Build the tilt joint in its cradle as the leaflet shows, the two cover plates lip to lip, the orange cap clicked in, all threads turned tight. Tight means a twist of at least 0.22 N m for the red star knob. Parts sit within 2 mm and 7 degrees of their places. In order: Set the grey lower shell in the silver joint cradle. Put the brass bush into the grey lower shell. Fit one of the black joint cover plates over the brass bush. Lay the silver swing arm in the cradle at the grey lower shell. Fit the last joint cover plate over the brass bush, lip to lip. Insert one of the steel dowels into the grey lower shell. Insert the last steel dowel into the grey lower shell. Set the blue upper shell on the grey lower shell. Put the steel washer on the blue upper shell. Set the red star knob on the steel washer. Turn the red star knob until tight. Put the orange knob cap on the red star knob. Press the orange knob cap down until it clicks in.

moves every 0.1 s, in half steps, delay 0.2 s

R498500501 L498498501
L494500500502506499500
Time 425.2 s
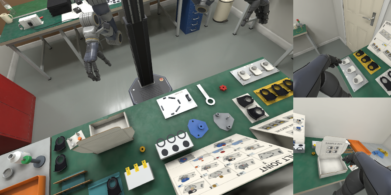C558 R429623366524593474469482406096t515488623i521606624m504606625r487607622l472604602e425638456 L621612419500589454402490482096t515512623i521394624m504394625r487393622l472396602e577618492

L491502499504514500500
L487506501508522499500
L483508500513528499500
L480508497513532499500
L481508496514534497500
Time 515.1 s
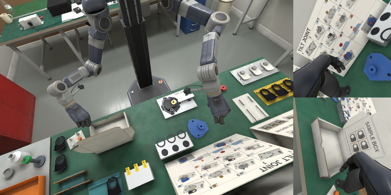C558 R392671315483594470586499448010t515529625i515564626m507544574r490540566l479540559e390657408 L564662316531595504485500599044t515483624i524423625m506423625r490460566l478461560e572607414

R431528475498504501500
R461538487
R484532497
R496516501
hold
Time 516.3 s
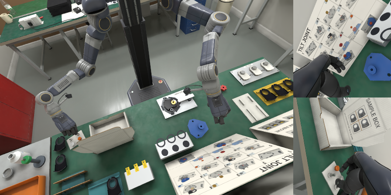C558 R371679307481594470584499446010t515529625i515564626m507544574r490540566l479540559e383650402 L564662316531595504485500599044t515483624i524423625m506423625r490460566l478461560e572607414

hold
R501512502501502502500
R501526502
R501528502
R501520502
R501510502
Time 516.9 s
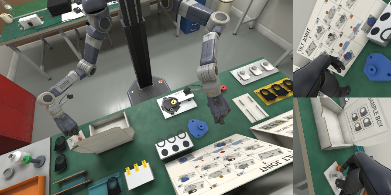C558 R371681307481594471583500445010t515529625i515564626m507544574r490540566l479540559e384651403 L564662316531595504485500599044t515483624i524423625m506423625r490460566l478461560e572607414

hold
hold
hold
Rt500506500i500494500
hold
Rt500506500i501494500
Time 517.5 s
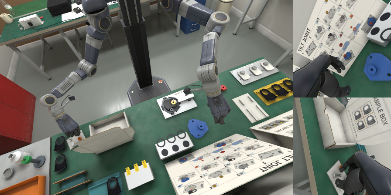C558 R371686307481594471583500445010t515529625i515564626m507544574r490540566l479540559e384651403 L564662316531595504485500599044t515483624i524423625m506423625r490460566l478461560e572607414

Rt500506500i501494500
Rt500505500i501494500
Rt500501499i500496499
Rt501505497i501494497m500500499r500500499l500500499
Rt501507497i501494497m500500497r500500497l500500497
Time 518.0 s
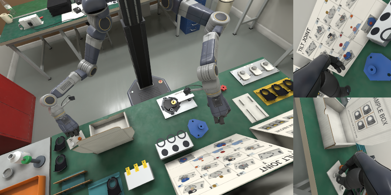C558 R371685307480594471583500445000t515537625i516557627m507544574r490540566l479540559e384651403 L564662316531595504485500599044t515483624i524423625m506423625r490460566l478461560e572607414

Rt501508498i501494498
Rm500500497r500500497l501500498
Rm500500497r500500497l501501498
Rt500506498i501493498m500500497l500501498
hold
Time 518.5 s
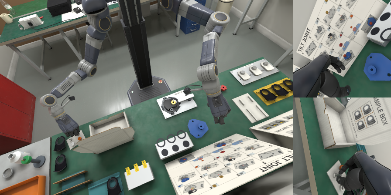C558 R371686307480594471583500445000t515537624i516556626m507544570r490540562l479540556e384651403 L564662316531595504485500599044t515483624i524423625m506423625r490460566l478461560e572607414

R501484504m500500498r500501498l500500499
R501460504
R503436503
R510422505
R533426509e489488493
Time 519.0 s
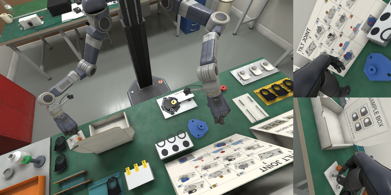C558 R371680307480594471583500445000t515537624i516556626m507544567r490541560l478540554e384651403 L564662316531595505485500599044t515483624i524423625m506423625r490460566l478461560e572607414

R565448514
R590472522
R601488524
R604496525
R604498525
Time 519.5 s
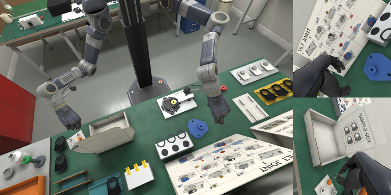C558 R386666310480594471583500445000t515537624i516556626m507544567r490541559l478540554e384651403 L564662316531595504485500599044t515483624i524423625m506423625r490460566l478461560e572607414

R605498524
R605498522
R603498523e527514503
R604498525e524510502
R604500525
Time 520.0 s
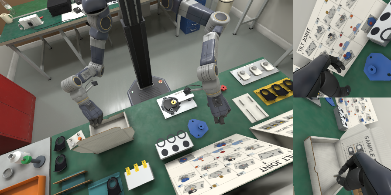C558 R415666316480594471583500445000t515537624i516556626m507544567r490541559l478540554e395658406 L564662316531595505485500599044t515483624i524423625m506423625r490460566l478461560e572607414

R604500525t502506499r500501499
R603498523
R604498525
R604498525
R603498523
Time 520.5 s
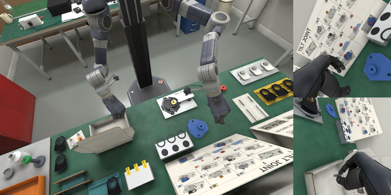C558 R443666323480594471583501445000t515537625i516555626m507544567r490541559l478540554e402661406 L564662316531595504485500599044t515483624i524423625m506423625r490460566l478461560e572607414

R603498523
R601500524e526488460
R602500526e529484457
R603498523
R603498523
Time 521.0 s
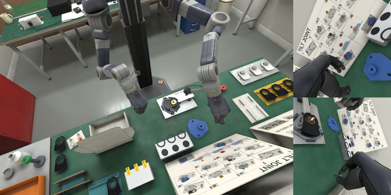C558 R469666328480594471583501445000t515537625i516555626m507544567r490542559l478540554e409660399 L564662317530595504485500599044t515483624i524423625m506423625r490460566l478461560e572607414

R602500526
R602500526
R601500524
R591508521
R575520518
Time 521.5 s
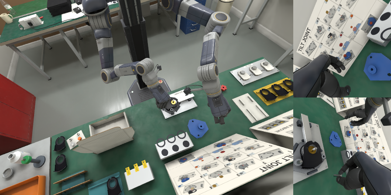C558 R500666335480594471583501445000t515537625i516555626m507544567r490542559l478540554e422655388 L564662316530595504485500599044t515483624i524423625m506423625r490460566l478461560e572607414

R550532513
R522540507
R503536503e494506507
R496516501
hold
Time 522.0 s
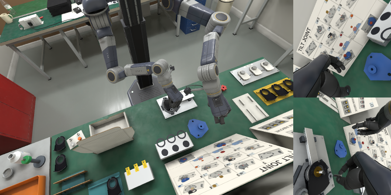C558 R515673338480594471583501445000t515537625i516555626m507544567r490542559l478540554e433652386 L564662317530595504485500599044t515483624i524423625m506423625r490460566l478461560e572607414

hold
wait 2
R498500501
R496500501
hold
hold
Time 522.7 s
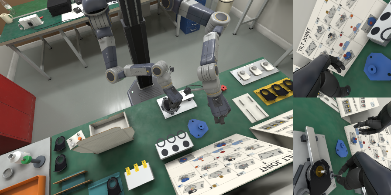C558 R515675338481594471583500445000t515537625i516555626m507544567r490542559l478540554e432653386 L564662317530595504485500599044t515483624i524423625m506423625r490460566l478461560e572607414

R498498501
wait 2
R498500501
R500504500502500499500
R500508500
R498510501
R499512503
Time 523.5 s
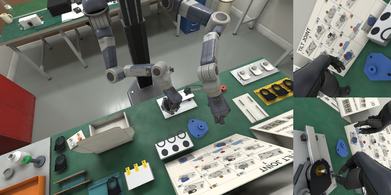C558 R514676338481594472583501445000t515537625i516555626m507544567r490542559l478540554e431653386 L564662317530595504485500599044t515483624i524423625m506423625r490460566l478461560e572607414

R499514503
R499514503
R498514501
R498508501
hold
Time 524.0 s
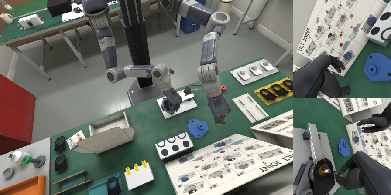C558 R514680338481594472583501445000t515537625i516555626m507544567r490542559l478540554e431654388 L564662317530595504485500599044t515483624i524423625m506423625r490460566l478461560e572607414

R499500503
hold
hold
hold
Rt500504499i500497499
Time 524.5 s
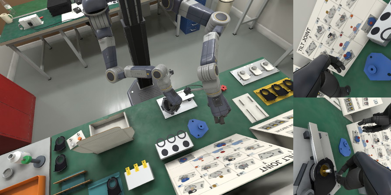C558 R514681338481594472583501445000t515537625i516555626m507544567r490542559l478540554e431654388 L564662317530595504485500599044t515483624i524423625m506423625r490460566l478461560e572607414

Rt501500500i500499500
Rt500498500i500502500
Rt500497500i500503500
Rt500496500i499504500
Rt500494500i499507500m500500502r500500502l500500501
Rm500499503r500499504l501499503
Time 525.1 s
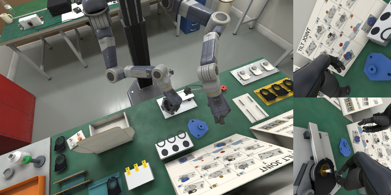C558 R514681338481594472583501445000t515535625i516557626m507544567r490542559l478540554e431654388 L564662317530595504485500599044t515483624i524423625m506423625r490460566l478461560e572607414

Rm500498504r500499505l501499504
Rm500499504r500499504l500499504
Rl500500502
Rr500500502l500500501
Rm499501502
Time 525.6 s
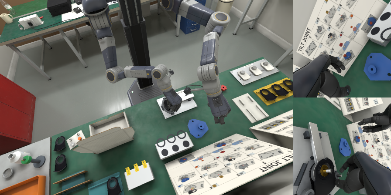C558 R514681338481594472583501445009t515529625i515564626m507542572r490540564l478539559e431654388 L564662317530595504485500599044t515483624i524423625m506423625r490460566l478461560e572607414

Rt500501500
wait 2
R498472501t500493500i500507500 L490512497500500506500
R491448499500502500500 L481526494499500513500
R465444492500510500500 L471542492496500523500
R435452482500516500500 L467554491495500527500
R413470473500520500500 L466562489496500529500
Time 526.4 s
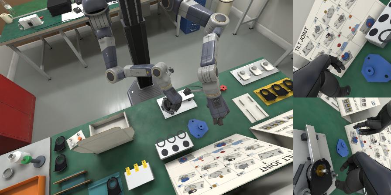C558 R514676337481594472583501444017t515524625i515569626m506543574r490540566l479539559e431653386 L562665316526597504485500599044t515483624i524423625m506423625r490460566l478461560e571609414

R401488469500524500500 L469562491495500527500
R396496469500526500500e456514519 L478552493496500519500
R399498470498526501500 L486538497497500510500
R399500470499524503500 L494520500
R396500469501524502500
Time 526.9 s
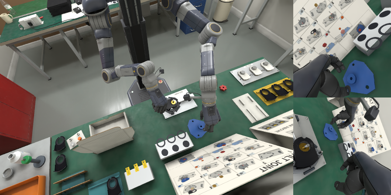C558 R491669330476594476571500429020t515523625i515571626m506543574r490540566l479539559e422656390 L553681313502600501485499599044t515483624i524423625m506423625r490460566l478461560e567620414

R396498469500526500500
R399498470500526500500
R399498470499526503500e473502513
R399500470499526503500
R399500470500524500500
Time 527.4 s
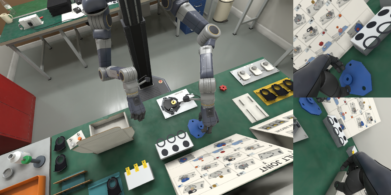C558 R465669322472594482554500416020t515523625i515571626m506543574r490540566l479539559e413660397 L553684312500600500485500599044t515483624i524423625m506423625r490460566l478461560e566621414

R398498468500524500500
R398498468500526500500
R399498470498526501500
R399498470498524501500e476490494
R396498469499524503500e474486488
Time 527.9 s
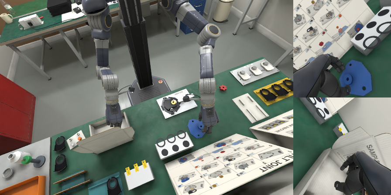C558 R434669313467594490530500405020t515523625i515571626m506543574r490540566l479539559e407660399 L553684312501600500485500599044t515483624i524423625m506423625r490460566l478461560e566621414

R396498469501526502500e477486485
R399498470500526500500e478484483
R399498470498524501500e478482483
R399498470498524501500e478478481
R399498470498526501500e478474476
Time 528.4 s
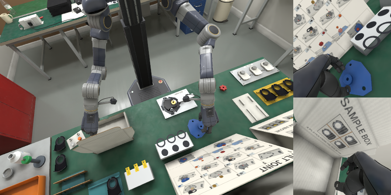C558 R409669305466594497509500400020t515523625i515571626m506543574r490540566l479539559e401656397 L552684312501600500485500599044t515483624i524423625m506423625r490460566l478461560e566621414

R399498470498526501500e477472472
R401502471499524503500
R408510473499522503500
R428530478498518501500
R452548486500512500500
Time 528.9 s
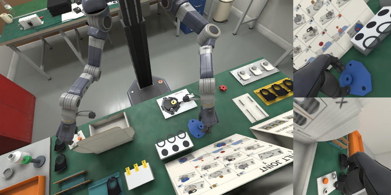C558 R378669296466594506483500402020t515523625i515571626m506543574r490540566l479539559e395650391 L552684312501600500485500599044t515483624i524423625m506423625r490460566l478461560e566621414

R477552496
R496546501
R503526503498500501500
R503508503
hold
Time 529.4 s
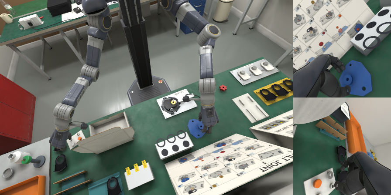C558 R366681292466594510473500404020t515523625i515571626m506543574r490540566l479539559e394648389 L552684312501600500485500599044t515483624i524423625m506423625r490460566l478461560e566621414

hold
hold
hold
R501496504 L501498504
R503496503 L503498503
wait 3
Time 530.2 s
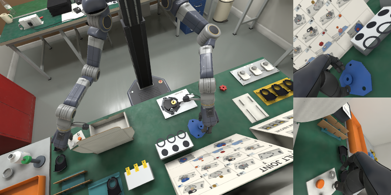C558 R366682292466594509473500404020t515523625i515571626m506543574r490540566l479539559e394648389 L553684312501600500485500599044t515483624i524423625m506423625r490460566l478461560e566621414

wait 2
L500512504499500503500
L500526504e493506498
L499528503
L499520503
L500512504
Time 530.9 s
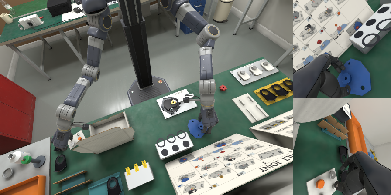C558 R367682292466594509473500404020t515523625i515571626m506543574r490540566l479539559e394648389 L553687312500600500485500599044t515483624i524423625m506423625r490460566l478461560e566622415

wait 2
Lt500501500
hold
Lt500499500i500502500m500501500
Lt500495500i500505500m500505500
hold
Li500505500m500505500
L501500502t500496500i500505500m500505500
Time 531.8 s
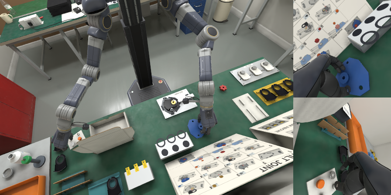C558 R367682292466594509473500404020t515523625i515571626m506543574r490540566l479539559e394648389 L552689312500600500485500599042t515482624i524425625m506425625r490460566l478461560e565623414

Lt500496500i500505500m500505500
Lt500501500i500505500m500505500
Li500505500m500499500
Li500505500m500499500
Li500505500
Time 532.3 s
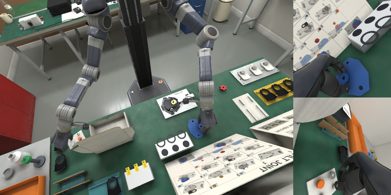C558 R367682292466594509473500404020t515523625i515571626m506543574r490540566l479539559e394648389 L552689312500600500485500599030t515478624i524432625m506432625r490460566l478461560e565623414

Li500506500
Li500506500
Lt500491499i499503499m500503499r500500499l500500499
Lt501482496i498505497m500507497r500500497l501500497
Lt502474493i498509496m499510496
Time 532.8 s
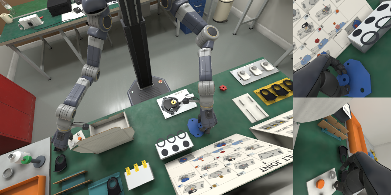C558 R367682292466594509473500404020t515523625i515571626m506543574r490540566l479539559e394648389 L552689312500600500485500599030t515481624i524439626m506432625r490460566l478461560e565623414

Lt503477494i498512496r500500497l501499497
Li498514496m500508498r500500497
Lr500500497l500500498
Lr500500497l500500498
hold
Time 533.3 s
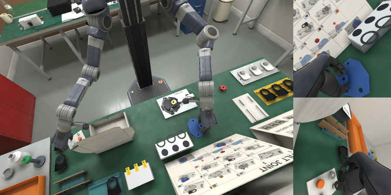C558 R367682292466594509473500404020t515523625i515571626m506543574r490540566l479539559e394648389 L552689312500600500485500599024t514476624i524438625m506435624r490460562l479460556e565623414

Lt503478494m499508497r500499497l500499498
hold
hold
Lr499499499l500499498
hold
hold
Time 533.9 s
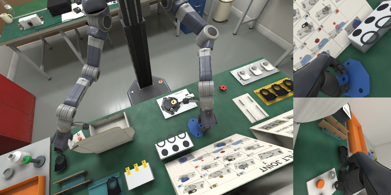C558 R367682292466594509473500404020t515523625i515571626m506543574r490540566l479539559e394648389 L552689312500600500485500599024t514476624i524439626m506436624r490459557l478459552e565623414

Lr500499499
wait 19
Lt504478494r500499499
hold
hold
hold
hold
hold
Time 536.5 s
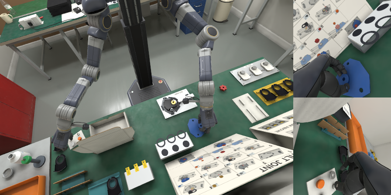C558 R367682292466594509473500404020t515523625i515571626m506543574r490540566l479539559e394648389 L552689312500600500485500599024t515477624i524439626m506436624r490457556l478458551e565623414

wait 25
Lt502478494
hold
hold
hold
hold
hold
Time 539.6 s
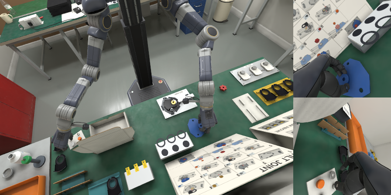C558 R367682292466594509473500404020t515523625i515571626m506543574r490540566l479539559e394648389 L552689312500600500485500599024t515477624i524439626m506436624r490457556l478458551e565623414

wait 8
R501470504
R507444506500498500500
R531438514500490500500
R561446526502482499500
R584466536504474499500e507518519
R598484540504468500500e511524524
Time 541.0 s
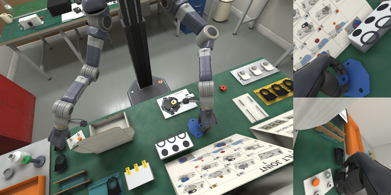C558 R368675293466594509475500403020t515523625i515571626m506543574r490540566l479539559e394648389 L552689312500600500485500599024t515477624i524439626m506436624r490457556l478458551e565623414

R604496542504466500500e518526525
R604500542506466498500e519524523
R604500542506468498500e520520520 Lt502481495i498511496m500506497
R604500544504468500500e522518517 Lt502479495i498512496m500507497
R604498544504466500500e520516514 Lt502481495i498511496m500506497
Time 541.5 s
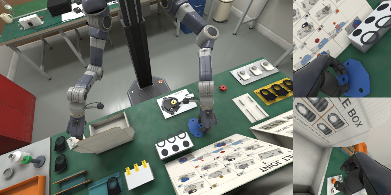C558 R395669303465594501505503400020t515523625i515571626m506543574r490540566l479539559e398655396 L552689312500600500485500599024t515477624i524439626m506436624r490457556l478458551e565623414

R604500542504466500500e519512510 Lt502483496i498510496m500505498
R603500540504466500500e517508506 Lt503481495i498511496m500506498
R603498540504466500500 Lt503483496i498510497m500505498
R602498543504468500500
R602500543504468500500 Lt503481495i498511496m500507497
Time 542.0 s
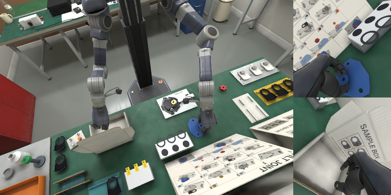C558 R423669314465593493536507407020t515523625i515571626m506543574r490540566l479539559e403659400 L552689312500600500485500599024t514477624i523439625m506436624r490457556l478458551e565623414

R602500543504466500500 Lt502479494i498512495
R601500541503466501500 Lt502478494i498513495m500508497
R601498541503468501500
R602498543503468503500e518490474 Lt503478494
R602498543503468503500e518488469
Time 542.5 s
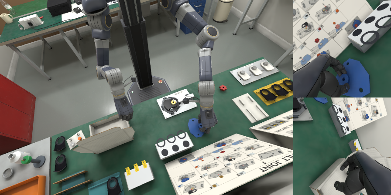C558 R451669324467593485563510423020t515523625i515571626m506543574r490540566l479539559e409660399 L552689312499600500485500599024t515477624i523438625m506436624r490457556l478458551e565623414

R601500541503466501500e525486469
R601500541503466501500e531486469
R601498541503466501500e537482467
R600500543503468503500e540480465 Lt503480495i499512497m500507498
R599498541501468504500e545476466 Lt503478494i499513496m500508497
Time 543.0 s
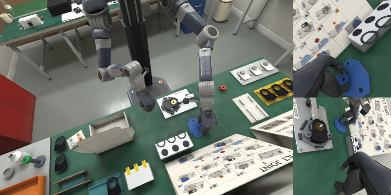C558 R480669335470593478583514447020t515523625i515571626m506543574r490540566l479539559e416657392 L552689312500600500485500599024t515477624i523438625m506436624r490457556l478458551e565623414

R599498541501466502500e550476468 Lt502480495i498512496m499507497
R599500541501466502500e551474472 Lt502482496i498510497m499506498
R591506538501470502500 Lt503480495i498511496m499507497
R579512532500474500500 Lt503477494i498512496m500508497
R544528520500484500500 Lt503480495i498511496m500507497
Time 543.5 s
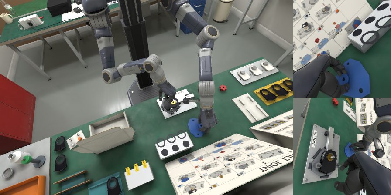C558 R507669346475592471595518475020t515523625i515571626m506543574r490540566l479539559e429650383 L553689312500600500485500599024t514477624i524439626m506436624r490457556l478458551e565623414

R514538508 Lt503477494i498512496m500508497
R498528501
hold
Lt503478494
hold
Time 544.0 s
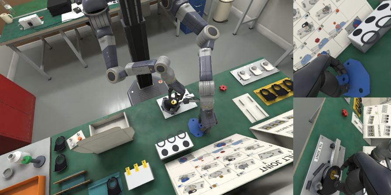C558 R519675351478592468597519488020t515523625i515571626m506543574r490540566l479539559e434649383 L553689312500600500485500599024t515476624i524439625m506436624r490457556l478458551e565623414

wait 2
R498500501
R496500501
hold
R498500501
hold
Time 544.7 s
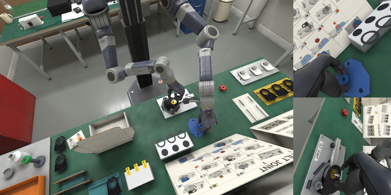C558 R518676350478592468597519487020t515523625i515571626m506543574r490540566l479539559e434650383 L553689312500600500485500599024t515476624i524439625m506436624r490457556l478458551e565623414

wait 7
R498506501
R498514501 Lt504478494
R499516503
R501514502
R500512500
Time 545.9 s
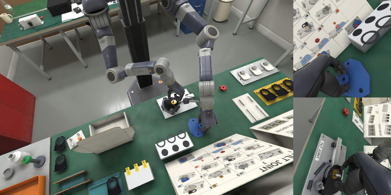C558 R518678350478592468597519487020t515523625i515571626m506543574r490540566l479539559e433650384 L553689312500600500485500599024t515477624i524439625m506436624r490457556l478458551e565623414

R498510501
hold
R497504503
Ri500501499
R494504502
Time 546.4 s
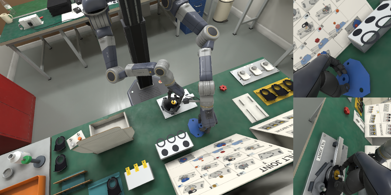C558 R518680350478592468597519487020t515523625i515571626m506543574r490540566l479539559e433651385 L553689312500600500485500599024t515477624i524439626m506436624r490457556l478458551e565623414

hold
R493502505
R491502505
Ri500500501
R494504502
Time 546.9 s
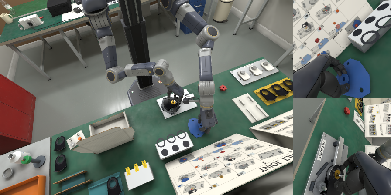C558 R518680351479592468598518487021t515522625i515573625m506543574r490540566l479539559e432652385 L553689312499600500485500599024t515477624i524439626m506436624r490457556l478458551e565623414

Ri500499501
hold
R496504500
hold
Ri501499500
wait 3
Ri500499499
